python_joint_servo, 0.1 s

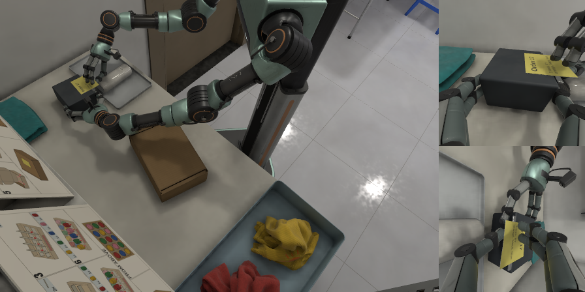R joints 29 -1 62 51 -70 -64, 649 -54 86, 35 74 -57, 40 44 81, 20, tips 0 -19 145, 12 18 147, -12 18 146. L joints 34 -4 38 77 -45 -7, 700 25 51, 60 -73 -34, -77 -63 0, 105, tips 0 70 143, 12 -52 148, -12 -53 148. Torso joints 761. Base. Camera 414 835 1080, -18 -49 -86, -98 15 12
right.servo_j([0.503, -0.023, 1.089, 0.885, -1.217, -1.109])
right.gripper.move(0.020)
right.move_thumb(0.000, -0.019, 0.145)
right.move_index(0.012, 0.018, 0.147)
right.move_middle(-0.012, 0.018, 0.146)
left.servo_j([0.586, -0.069, 0.655, 1.345, -0.779, -0.120])
left.gripper.move(0.105)
left.move_thumb(0.000, 0.070, 0.143)
left.move_index(0.012, -0.052, 0.148)
left.move_middle(-0.012, -0.053, 0.148)
torso.move(0.761)
base.move(0.000, 0.000, 0.000)

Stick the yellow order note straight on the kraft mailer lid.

right.servo_j([0.511, -0.020, 1.059, 0.922, -1.206, -1.087])
right.move_thumb(0.000, -0.020, 0.145)
right.move_middle(-0.012, 0.017, 0.146)
left.servo_j([0.594, -0.068, 0.638, 1.354, -0.750, -0.124])
left.gripper.move(0.089)
left.move_thumb(0.000, 0.039, 0.148)
left.move_index(0.012, -0.039, 0.148)
left.move_middle(-0.012, -0.040, 0.148)
